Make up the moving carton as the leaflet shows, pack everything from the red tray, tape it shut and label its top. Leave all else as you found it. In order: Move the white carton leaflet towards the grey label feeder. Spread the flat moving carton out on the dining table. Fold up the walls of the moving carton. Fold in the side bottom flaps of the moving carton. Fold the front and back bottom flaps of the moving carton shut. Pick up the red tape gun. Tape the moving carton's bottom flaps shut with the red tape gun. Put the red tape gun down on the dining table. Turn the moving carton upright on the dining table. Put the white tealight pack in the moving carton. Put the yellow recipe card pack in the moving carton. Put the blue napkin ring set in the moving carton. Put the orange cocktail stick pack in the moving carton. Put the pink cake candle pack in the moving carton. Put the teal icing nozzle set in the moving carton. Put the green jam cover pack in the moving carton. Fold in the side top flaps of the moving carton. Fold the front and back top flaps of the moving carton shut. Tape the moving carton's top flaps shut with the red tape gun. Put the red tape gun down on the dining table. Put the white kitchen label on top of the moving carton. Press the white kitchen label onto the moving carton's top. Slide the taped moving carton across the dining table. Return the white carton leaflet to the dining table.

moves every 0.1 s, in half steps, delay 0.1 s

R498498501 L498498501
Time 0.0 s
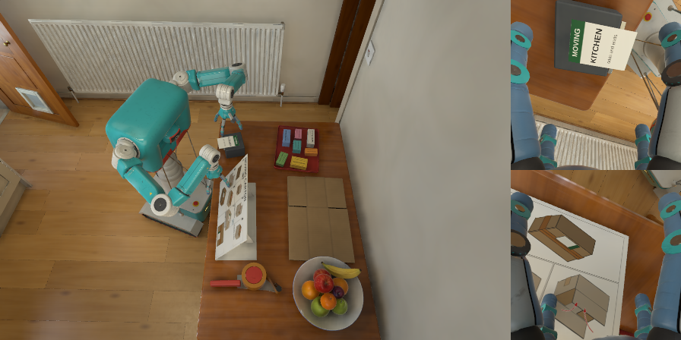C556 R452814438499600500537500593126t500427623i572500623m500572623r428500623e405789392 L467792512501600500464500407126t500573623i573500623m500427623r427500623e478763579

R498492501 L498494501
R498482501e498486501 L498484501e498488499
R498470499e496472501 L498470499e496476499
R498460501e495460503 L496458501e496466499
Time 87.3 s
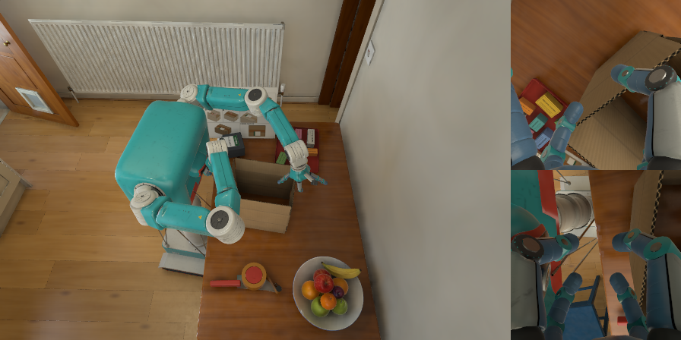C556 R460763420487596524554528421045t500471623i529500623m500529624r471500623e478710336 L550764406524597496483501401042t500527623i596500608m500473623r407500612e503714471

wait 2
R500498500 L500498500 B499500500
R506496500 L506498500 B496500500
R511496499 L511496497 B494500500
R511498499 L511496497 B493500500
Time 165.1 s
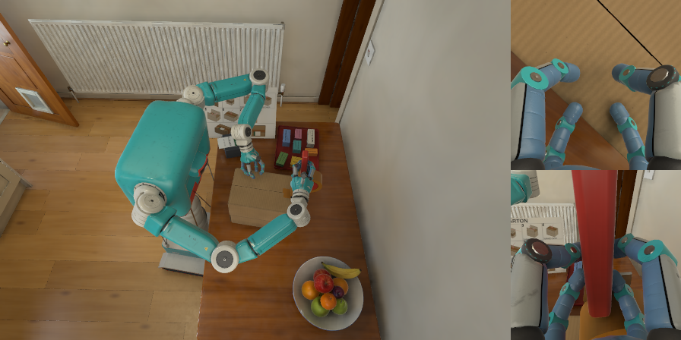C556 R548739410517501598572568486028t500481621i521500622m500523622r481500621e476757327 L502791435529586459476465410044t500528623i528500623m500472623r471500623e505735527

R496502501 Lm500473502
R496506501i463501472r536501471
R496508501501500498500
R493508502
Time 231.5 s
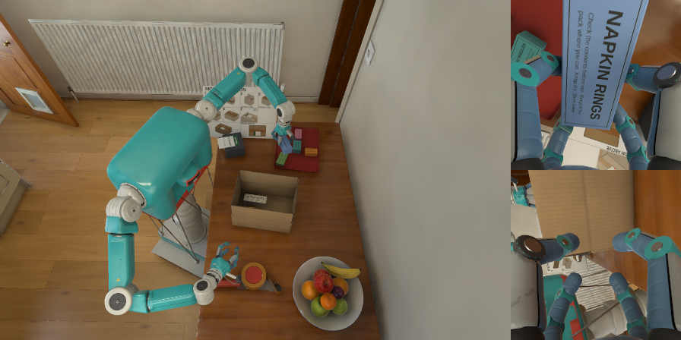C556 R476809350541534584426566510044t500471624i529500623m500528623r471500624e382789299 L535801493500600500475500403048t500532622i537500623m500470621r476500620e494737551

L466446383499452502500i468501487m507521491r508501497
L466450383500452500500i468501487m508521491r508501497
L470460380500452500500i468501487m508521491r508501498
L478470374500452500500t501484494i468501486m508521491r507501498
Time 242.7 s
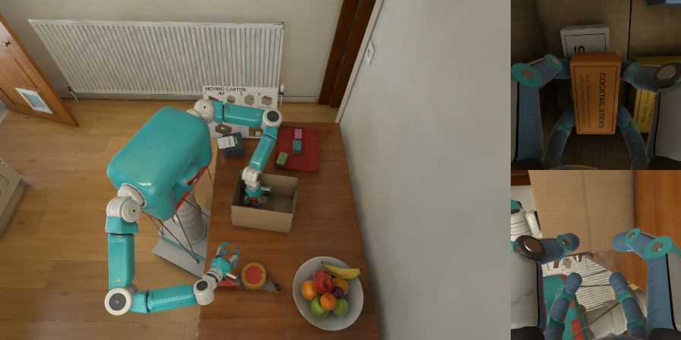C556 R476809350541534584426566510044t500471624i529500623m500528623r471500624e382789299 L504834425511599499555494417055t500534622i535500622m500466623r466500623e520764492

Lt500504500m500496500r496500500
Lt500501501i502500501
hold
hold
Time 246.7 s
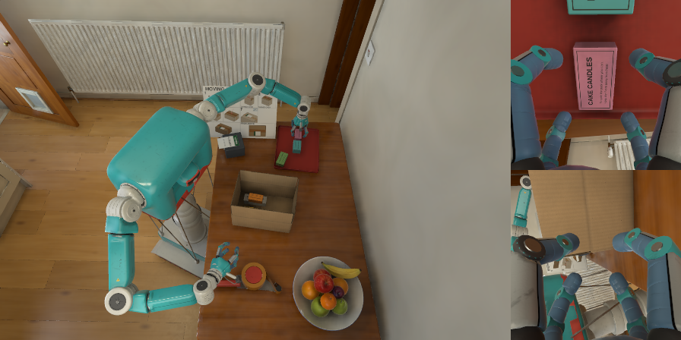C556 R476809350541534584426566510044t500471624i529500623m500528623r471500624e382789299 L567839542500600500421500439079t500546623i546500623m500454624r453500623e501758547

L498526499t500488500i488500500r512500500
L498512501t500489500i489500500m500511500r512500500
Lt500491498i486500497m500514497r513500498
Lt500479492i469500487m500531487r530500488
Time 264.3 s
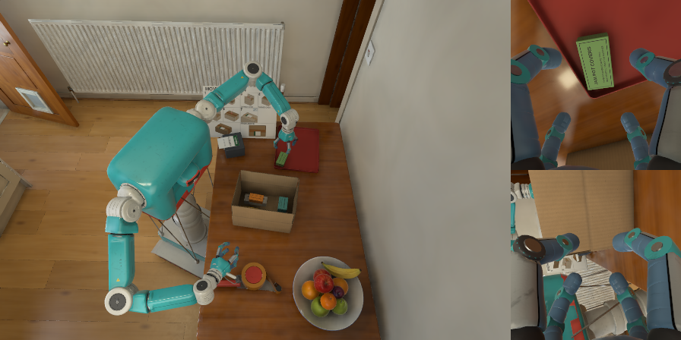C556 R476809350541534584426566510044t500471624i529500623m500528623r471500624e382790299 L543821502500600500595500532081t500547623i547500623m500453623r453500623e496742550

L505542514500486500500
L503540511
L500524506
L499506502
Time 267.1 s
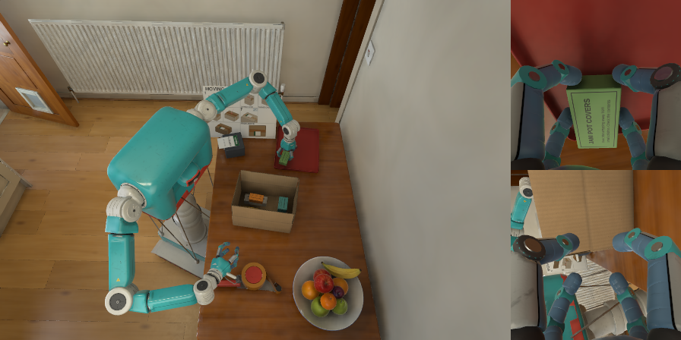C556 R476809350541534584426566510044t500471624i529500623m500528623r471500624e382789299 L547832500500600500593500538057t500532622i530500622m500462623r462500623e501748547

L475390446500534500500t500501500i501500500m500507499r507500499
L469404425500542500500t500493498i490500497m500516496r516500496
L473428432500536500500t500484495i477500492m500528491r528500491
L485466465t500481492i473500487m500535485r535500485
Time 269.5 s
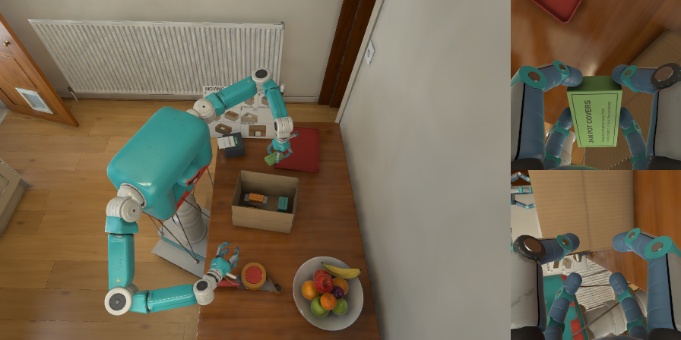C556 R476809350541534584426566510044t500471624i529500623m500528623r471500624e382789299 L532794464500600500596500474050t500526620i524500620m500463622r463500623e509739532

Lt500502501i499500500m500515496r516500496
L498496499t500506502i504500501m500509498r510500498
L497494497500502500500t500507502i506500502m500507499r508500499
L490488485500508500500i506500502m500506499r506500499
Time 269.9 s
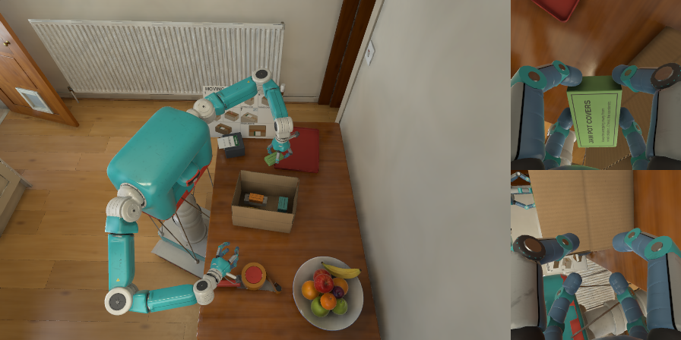C556 R476809350541534584426566510044t500471624i529500623m500528623r471500624e382789299 L532793464500600500596500473056t500531622i527500621m500462623r463500623e510739532

L471476447500524500500t500501500i502500500m500509498r509500498
L454468409500540500500t500495499i493500498m500516497r516500496
L457478416500534500500t500488496i483500494m500525492r525500492
L478490461500516500500i485500495
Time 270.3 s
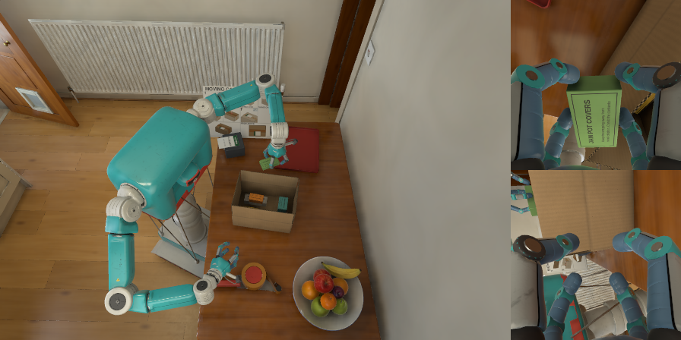C556 R476809350541534584426566510044t500471624i529500623m500528623r471500624e382789299 L525789450500600500589500454054t500530621i526500620m500463623r463500623e514738523

Lt500497499i493500498m500520494r521500494
Lt500504501i501500500m500514497r515500496
Lt500507502i505500501m500509498r510500498
L499498498t500508502i508500502m500505499r506500499
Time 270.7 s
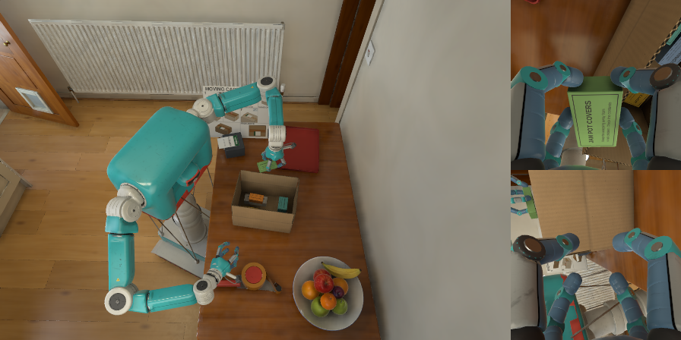C556 R476809350541534584426566510044t500471624i529500623m500528623r471500624e382789299 L524789447500600500587500451053t500529621i526500620m500463623r463500623e516738519

L485496473500510500500i506500502m500506499
L465494439500524500500t500499500i499500500m500511498r511500498
L450494410500536500500t500491498i488500496m500520495r520500495
L461496431498528499500t500483494i477500490m500531489r531500488
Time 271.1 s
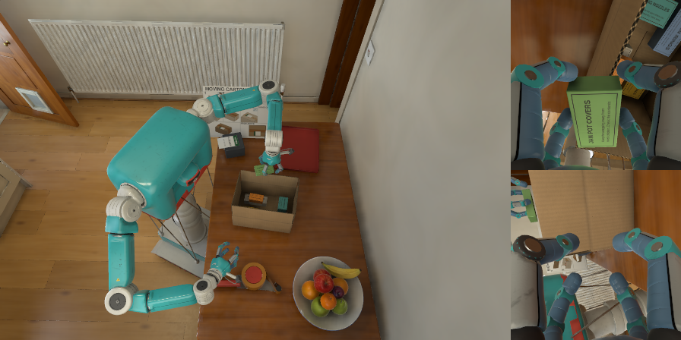C556 R476809350541534584426566510044t500471624i529500623m500528623r471500624e382789299 L519788438500600501581500441057t500532622i529500622m500462623r462500623e517739512

L482498474498512499500t500488496i483500493m500528490r528500490
Lt500509504i512500504m500503501r504500501
L499496502t500512505i514500505m500504501r505500501
Lt500512503i515500504m500505500r506500500
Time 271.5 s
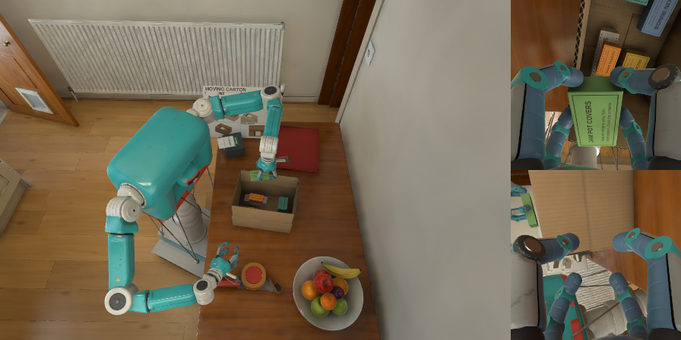C556 R476809350541534584426566510044t500471624i529500623m500528623r471500624e382789299 L515788432500600500575500433057t500532623i531500623m500462624r462500624e519740504

Lt500504500i505500501m500507499r507500499
L492498492500504500500t500499499i499500499m500508499r508500499
L481496472500512500500m500509498r509500498
L468496444500524500500t500498500m500510498r510500498
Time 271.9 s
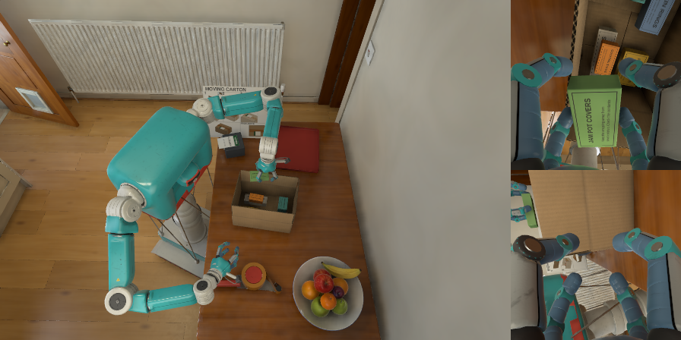C556 R476809350541534584426566510044t500471624i529500623m500528623r471500624e382789299 L514788429500600500572500430060t500535623i535500623m500462624r462500624e520740501

L453498415500534500500i499500500m500511498r511500498
L445516404500532500500m500511498
L452552417500518500500m500512498r512500497
L467586445r513500497
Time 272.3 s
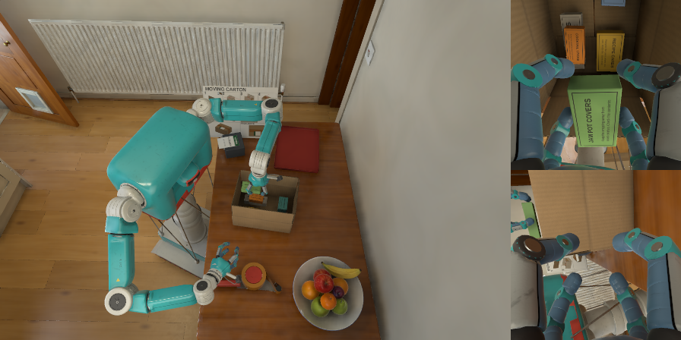C556 R476809349541534584426566510044t500471624i529500623m500528623r471500624e382789299 L504794410500600501556500417058t500534623i534500623m500462624r462500624e519743480

L484610477m500513497
L495618495m500514497r514500497
L498620499m500515497
L498606501m500515496r515500496
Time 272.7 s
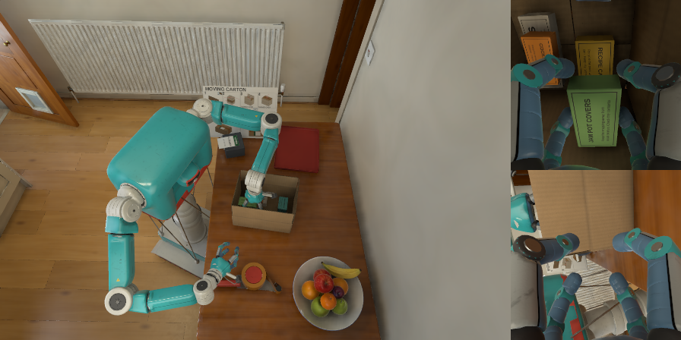C556 R476809350541534584426566510044t500471624i529500623m500528623r471500624e382789299 L502819407500600500556500417058t500534623i534500623m500463624r463500624e518758476

L498582501m500516496r516500496
L499558502
L499538502m500517496r517500496
L500524500t500508500i508500500m500509497r509500497
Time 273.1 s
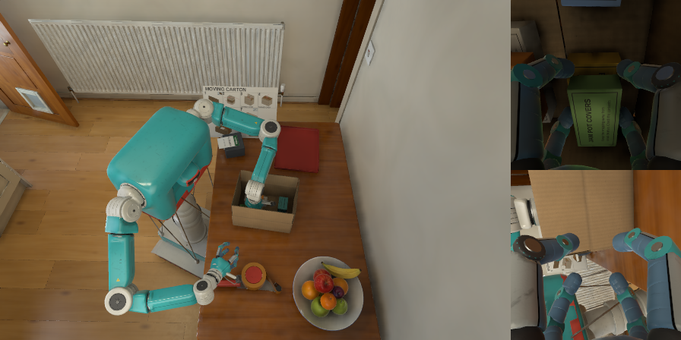C556 R476809350541534584426566510044t500471624i529500623m500528623r471500624e382789299 L502834407500600500556500417058t500534623i534500623m500463624r463500624e517766476

Lt500511500i511500500m500504498r504500498
Lm500503498r503500498
L498498501m500502499r502500499
Lt500502500m500501499r501500499
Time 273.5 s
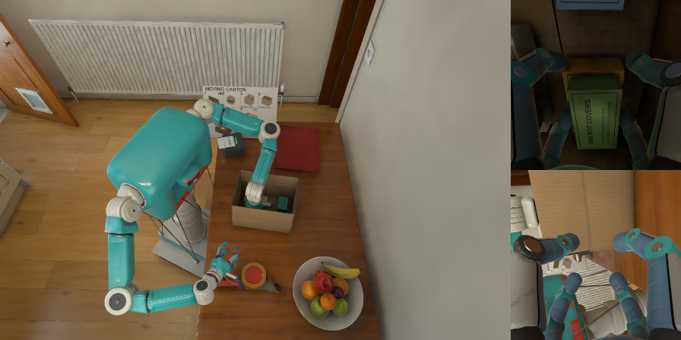C556 R476809350541534584426566510044t500471624i529500623m500528623r471500624e382789299 L502836407500600500556500417069t500544623i544500623m500461622r461500622e517767476

Lm500500499r500500499
Lm500499500r499500500
Lm500498500r498500500
Lm500498501r498500501
Lm500497501r497500501
Lm500496501r497500501
Lr497500500
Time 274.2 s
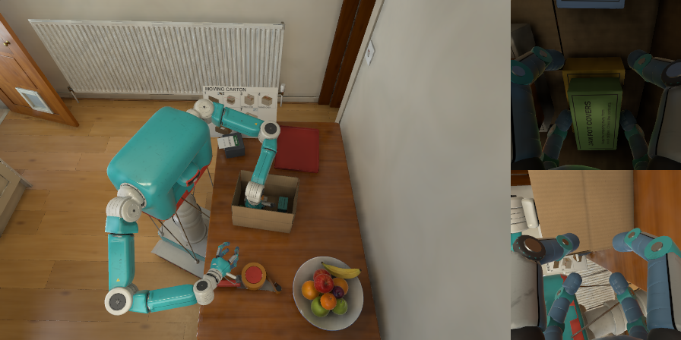C556 R476809350541534584426566510044t500471624i529500623m500528623r471500624e382789299 L502836407500600500556500417076t500545623i545500623m500456623r456500623e517767476

hold
L500482500
L500450500
L498424501
L498416501
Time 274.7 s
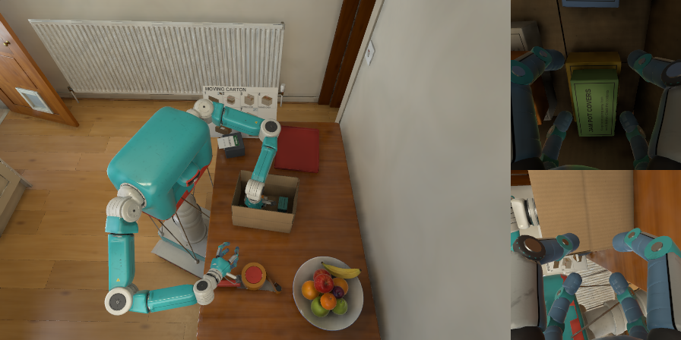C556 R476809350541534584426566510044t500471624i529500623m500528623r471500624e382789299 L502826407500600500556500417076t500545623i545500623m500455623r455500623e518762476

L501420502500502500500
L507426506500508500500
L516440511500516500500
L527458516500526500500
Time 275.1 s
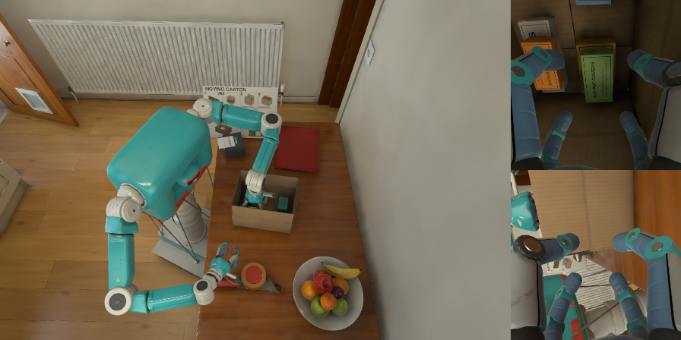C556 R476809350541534584426566510044t500471624i529500623m500528623r471500624e382789299 L504811408500600500551500414076t500545623i545500623m500455623r455500623e519753478

L536474520500532500500
L541486524500534500500
L541494524500534500500
L541496524500534500500
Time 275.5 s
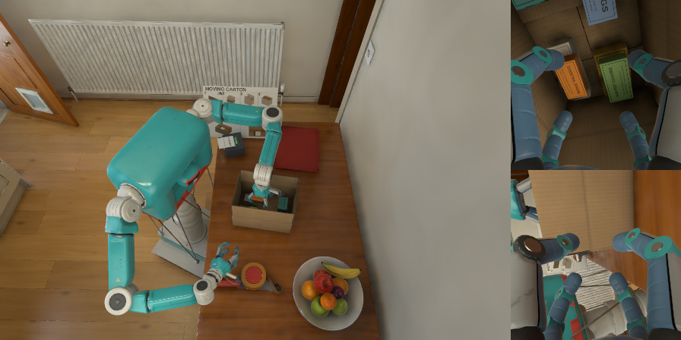C556 R476809350541534584426566510044t500471624i529500623m500528623r471500624e382789299 L512808413500600500528500404076t500545623i545500623m500455623r455500623e520751484

L534494520500528500500
L516496511500514500500
hold
hold
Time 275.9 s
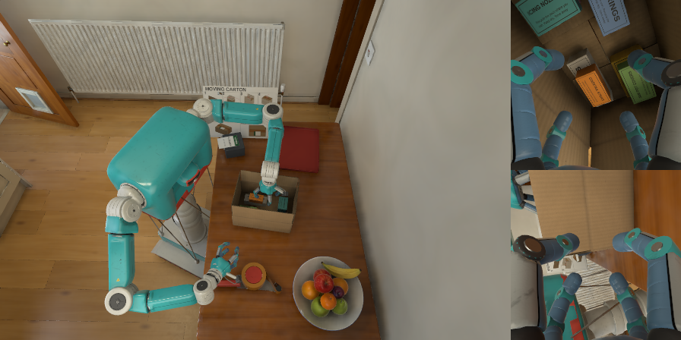C556 R476809350541534584426566510044t500471624i529500623m500528623r471500624e382789299 L517808415500600500515500401076t500545623i545500623m500455623r455500623e520751487

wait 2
Lt500503500i503500500m500497500r497500500
Lt500518500i518500500m500482500r482500501
Lt500540493i540500493m500460493r460500493
L499496502t500548482i551500480m500449480r449500480
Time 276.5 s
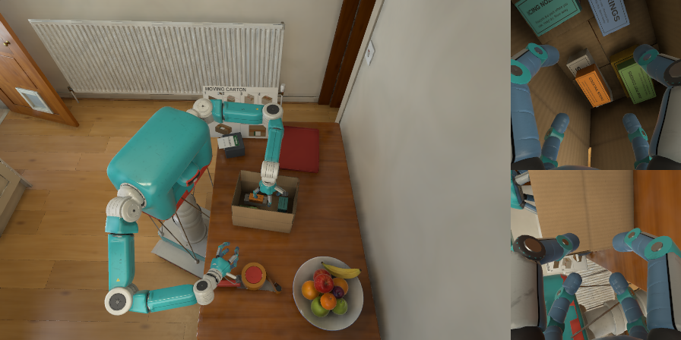C556 R476809350541534584426566510044t500471624i529500623m500528623r471500624e382789299 L517808415500600500515500401115t500565623i563500624m500437624r437500624e520751487

Lt500538478i542500475m500458475r458500475
Lt500522481
Lm500485485
Lt500508490m500489487
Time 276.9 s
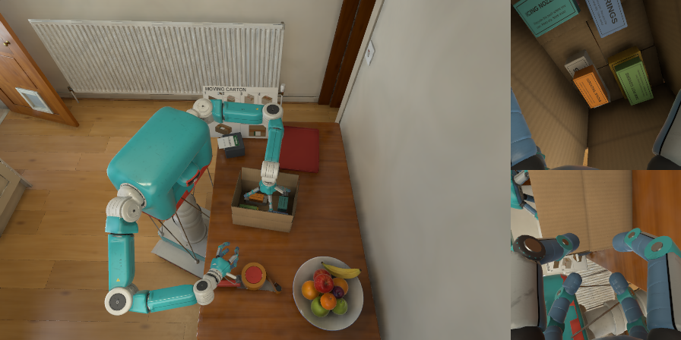C556 R476809350541534584426566510044t500471624i529500623m500528623r471500624e382789299 L517808416500600500515500401126t500600605i602500603m500402607r396500601e520751487

Lt500508491m500488486
Lt500504496m500493493
Lt500500501i503500497m500497497r500500499
Lt500492508i500500501m500507507r502500502
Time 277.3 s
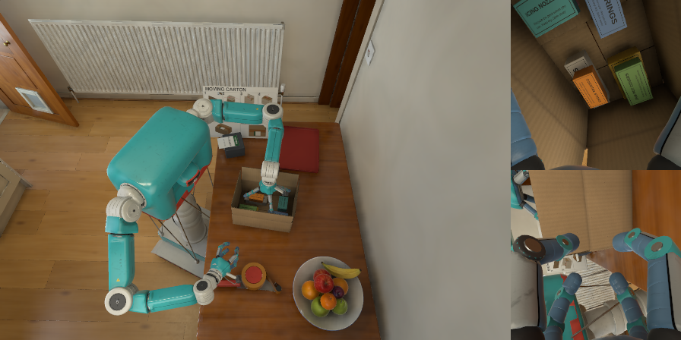C556 R476809350541534584426566510044t500471624i529500623m500528623r471500624e382789299 L517807415500600500516500401126t500602603i602500602m500400604r396500601e520751487

Lt500480516i496500504m500518515r505500506
Lt500475517i494500507m500526517r505500506
Lt500479512i496500504m500522513
Li498500502m500513506
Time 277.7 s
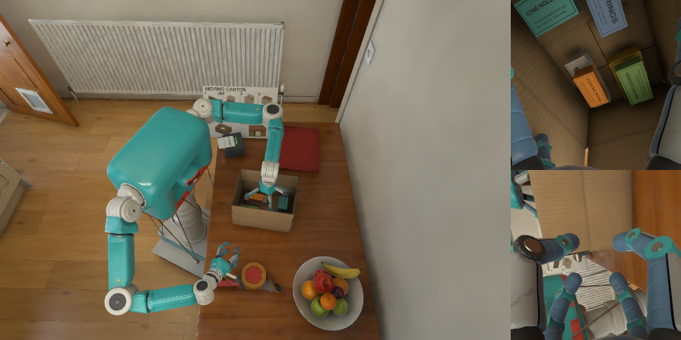C556 R476809350541534584426566510044t500471624i529500623m500528623r471500624e382789299 L517807416500600500515500401126t500580620i598500607m500419620r402500607e520751487

Lt500496502
hold
L498494499t500497500m500503500r499500499
L498458499t500489500m500512500
L500410500t500489500m500512500
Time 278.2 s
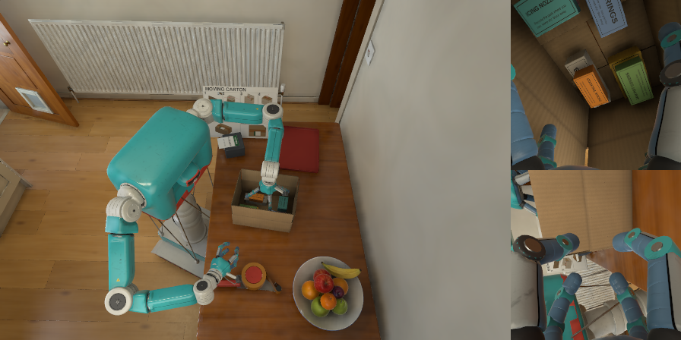C556 R476809350541534584426566510044t500471624i529500623m500528623r471500624e382789299 L517806415500600500515500401126t500571623i596500608m500429623r405500610e520749487

L506392487t500490500m500512500
L511400468500502500500t500493500m500512500
L521434446501508498500t500494500m500512500
L528470429500514494500t500495500m500512500
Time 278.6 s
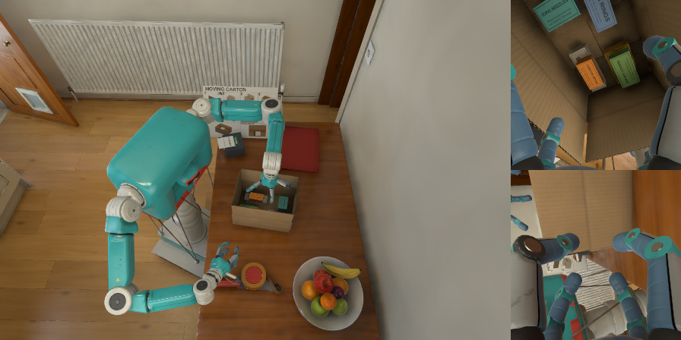C556 R476809350541534584426566510044t500471624i529500623m500528623r471500624e382789299 L519785410500600500514500401099t500557624i596500608m500446623r405500610e519739480

L528492429499522489500t500494500m500512500
L524496436497530487500t500493500m500512500
L522496442495532486500t500492500m500512500
L523496444495532486500t500492500m500512500
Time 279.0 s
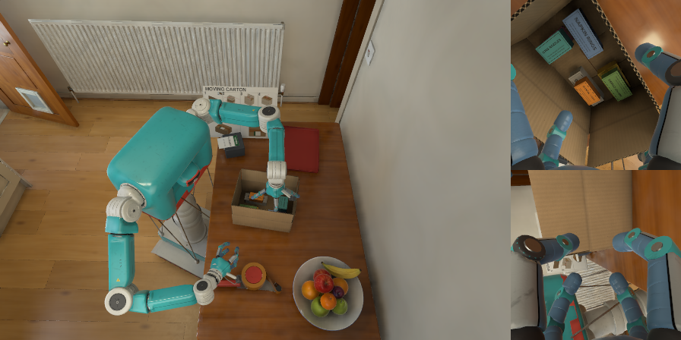C556 R476809350541534584426566510044t500471624i529500623m500528623r471500624e382789299 L525784397506600499499499400080t500551624i596500608m500458623r405500610e516738469

L524496442498532485500t500492500m500511500
L522496444498532485500t500491500m500505500
L512494462496522491500t500488500m500504500
Lt500487500
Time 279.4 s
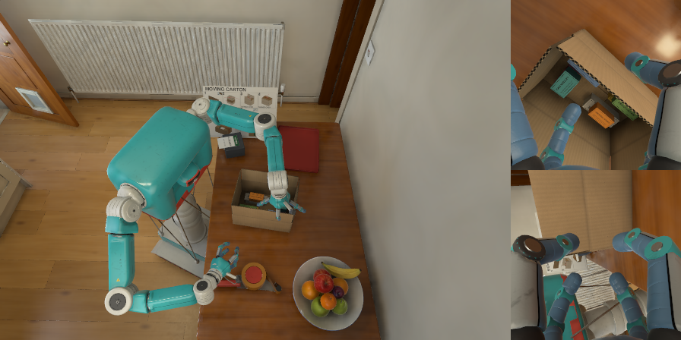C556 R476809349541534584426566510044t500471624i529500623m500528623r471500624e382789299 L531783383517598494472499404056t500539624i596500608m500470623r405500610e510738457

L500496500t500493498i499500501m500512497r499500499
Lt500497500i499500500m500501500
Lt500498500r498500498
L498498501i501500499 B502500507
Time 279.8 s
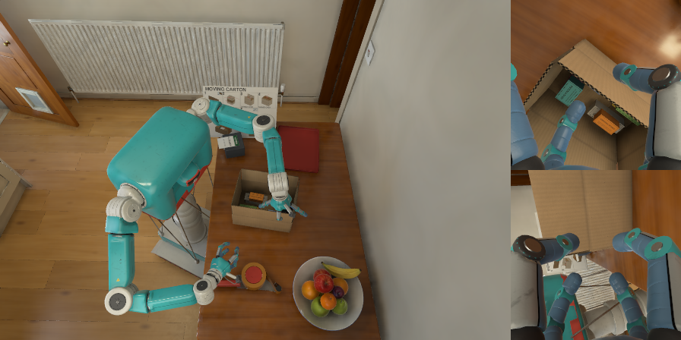C556 R476809350541534584426566510044t500471624i529500623m500528623r471500624e382789299 L531783382517598493471498404041t500529623i595500610m500476622r406500610e510738457

Li502500498 B505500522
Li502500498 B507501541
R501498502 L501498504i503500497 B510502554
B512504558
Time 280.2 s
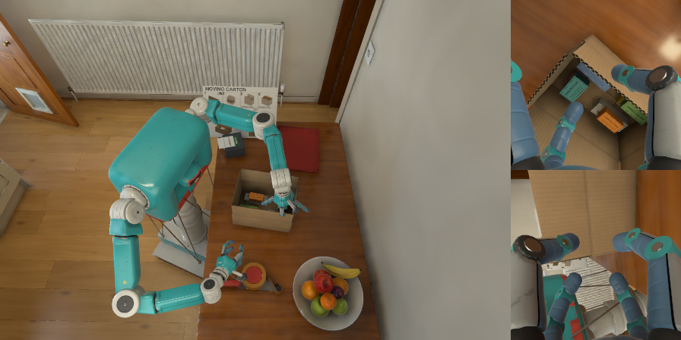C556 R485809355534534588425566503044t500471624i529500623m500528623r471500624e400789296 L537783392518598495479498402042t500528623i593500612m500473623r405500610e510738467

Li503500497 B512505557
R500498500 B511507548
B509509534
B506511515
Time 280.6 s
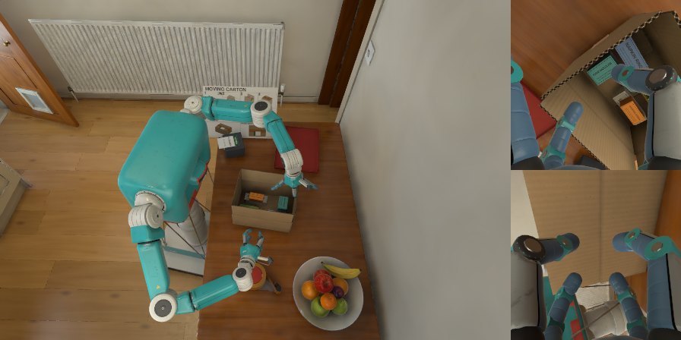C556 R502809367519534592426566490044t500471624i529500623m500528623r471500624e424790294 L547783413518598498496498400042t500528623i593500612m500473623r405500610e508738479

R495496496 L495496495
hold
hold
hold
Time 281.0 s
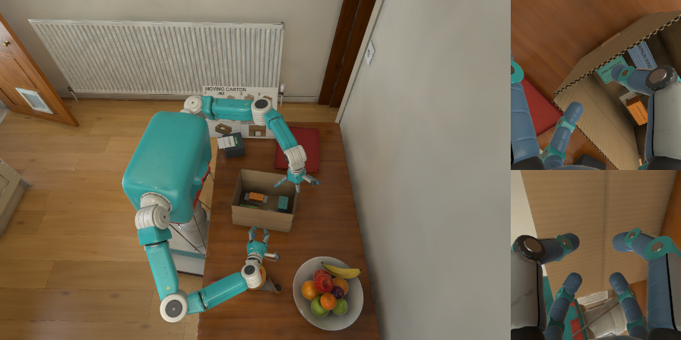C556 R506809368516534593426566488044t500471624i529500623m500528623r471500624e430789294 L549783415518598498499498400042t500528623i592500612m500473623r405500610e508738481

hold
hold
hold
hold
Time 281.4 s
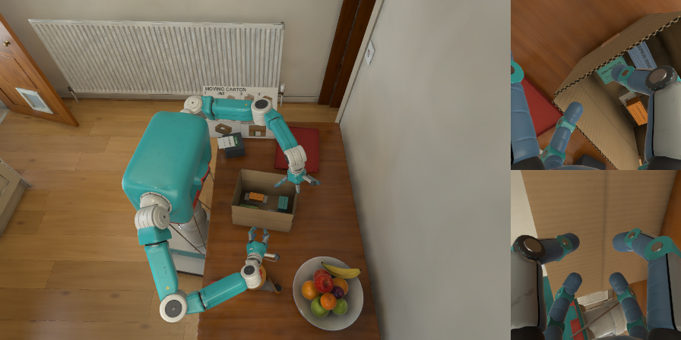C556 R506809368516534592426566489044t500471624i529500623m500528623r471500624e429789294 L549783415518598498499498400042t500528623i592500612m500473623r405500610e508738481

hold
R495474511492488492500 L501498498500502500500 B500500500
R491450525485476486500 L503500497
R492442531482472483500 L507502498501504498500
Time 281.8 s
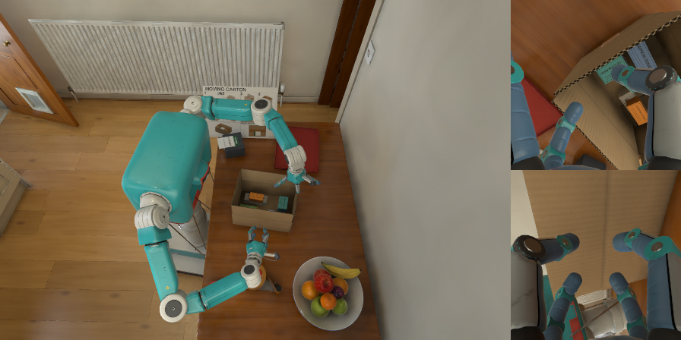C556 R505805370512537592430569482044t500471624i529500623m500528623r471500624e434786293 L550783414518598498498498400042t500528623i592500612m500473623r405500610e509738480

R488444530482472483500 L503500497
R486444529482472481500 L503498497501504498500
R487448532482472481500 L505500495501504498500
R484452537482472483500 L505502495
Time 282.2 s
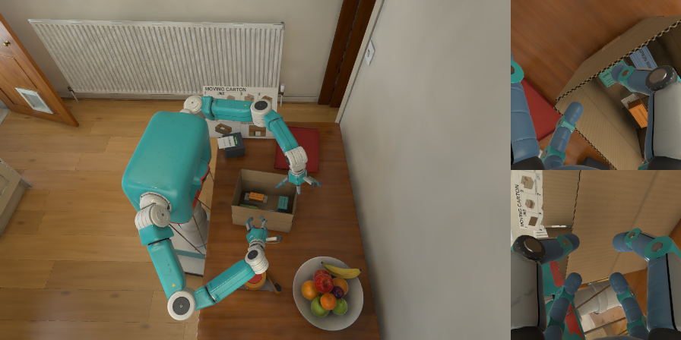C556 R503796375500547588443572461044t500471624i529500623m500528623r471500624e440780294 L551784414519598498495499400042t500528623i592500612m500473623r405500610e508738479

R478456542482474483500 L505500497499502498500
R473466546484474483500 L505498497499504498500
R468476549482472483500 L505500497501504498500
R466484549482472483500 L505500495501504498500
